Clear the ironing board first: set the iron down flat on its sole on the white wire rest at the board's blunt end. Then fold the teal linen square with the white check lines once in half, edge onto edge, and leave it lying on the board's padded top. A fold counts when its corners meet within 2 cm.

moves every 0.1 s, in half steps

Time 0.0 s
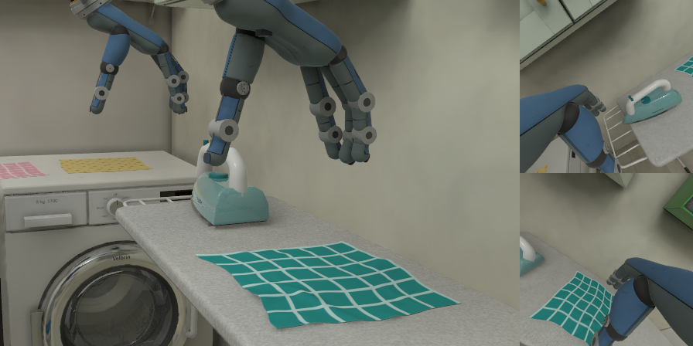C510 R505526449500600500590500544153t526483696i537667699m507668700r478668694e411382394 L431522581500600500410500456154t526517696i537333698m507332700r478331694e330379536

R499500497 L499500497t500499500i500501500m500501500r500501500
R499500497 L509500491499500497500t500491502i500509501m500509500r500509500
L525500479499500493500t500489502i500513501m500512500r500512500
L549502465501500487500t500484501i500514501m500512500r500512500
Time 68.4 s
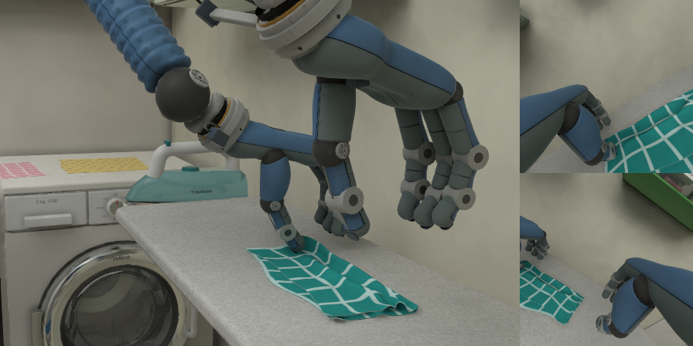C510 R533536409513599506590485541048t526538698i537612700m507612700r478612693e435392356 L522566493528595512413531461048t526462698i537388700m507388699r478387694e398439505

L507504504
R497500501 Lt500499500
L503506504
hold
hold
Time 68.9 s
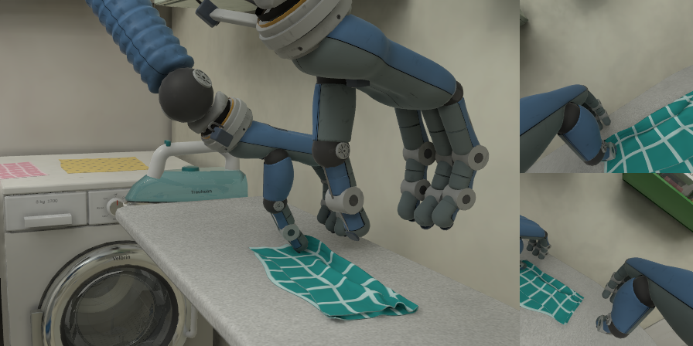C510 R533536409513599506590486541048t526538698i537612700m507612700r478612693e435392356 L523566493528595512413531461048t526462698i537388700m507388699r478387694e399440505

hold
L496484503e498496504
L495460502e492476502
L489426503e481448506
L474406506502498501500t500501500e471426507
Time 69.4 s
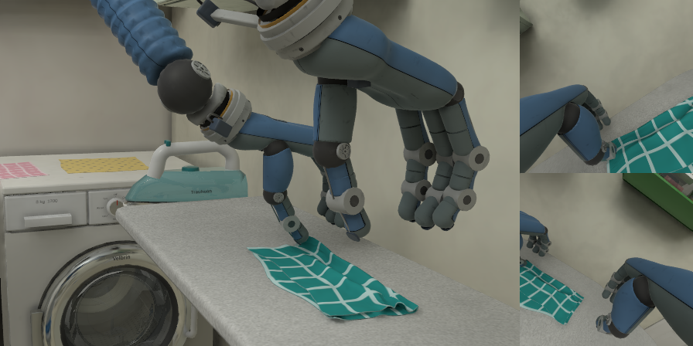C510 R533536409513599506590486541048t526538698i537612700m507612700r478612693e435392356 L523561493529595512413532461047t526461698i537388700m507388699r478387694e397435506

L448408515498498508500
L424422522495498513500
L407436529492500518500
L398446528492500518500
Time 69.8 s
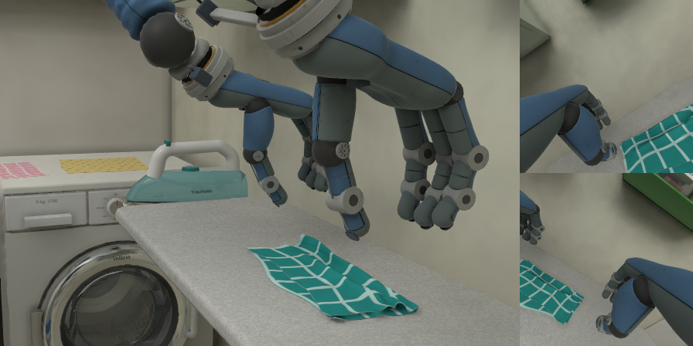C510 R533536409513599506590486541048t526538698i537612700m507612700r478612693e435392356 L514547496526596512413528460048t526462698i537388700m507388699r478387694e389419510

L399450526492500518500
L406456526493500517500
L424466522494500515500
L446478516
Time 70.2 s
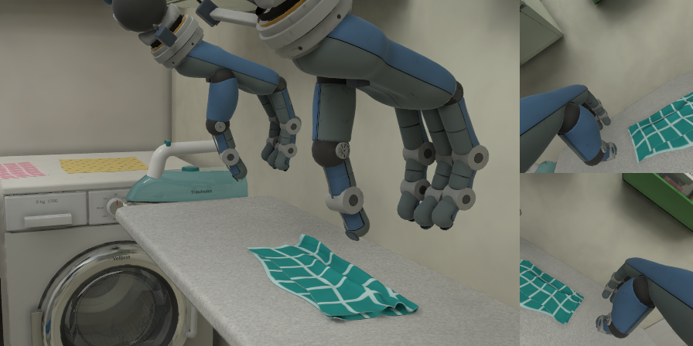C510 R533536409513599506590486541048t526538698i537612700m507612700r478612693e435392356 L496538500517598507410518460048t526462698i537388700m507388699r478387694e378406516

L467490509498500508500
L484496505499500506500
hold
hold
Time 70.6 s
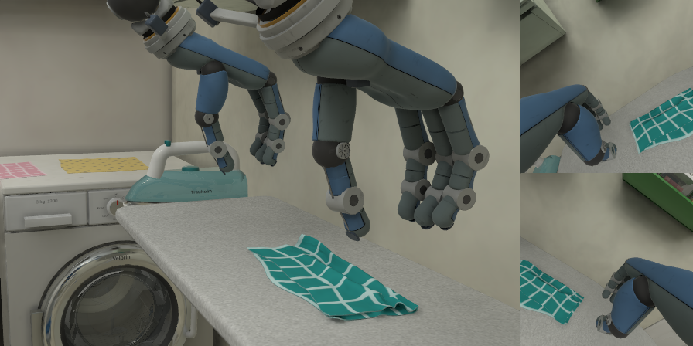C510 R533536409513599506590486541048t526538698i537612700m507612700r478612693e435392356 L492536501514599506410515460048t526462698i537388700m507388699r478387694e376403517

hold
hold
hold
hold
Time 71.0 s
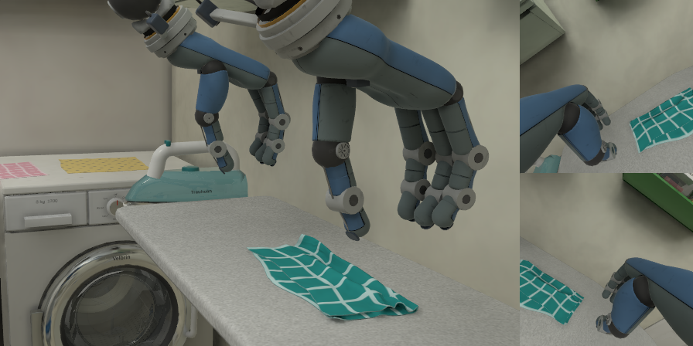C510 R533536409513599506590486541048t526538698i537612700m507612700r478612693e435392356 L492536501513599506410515460048t526462698i537388700m507388699r478387694e376403517

hold
hold
hold
hold
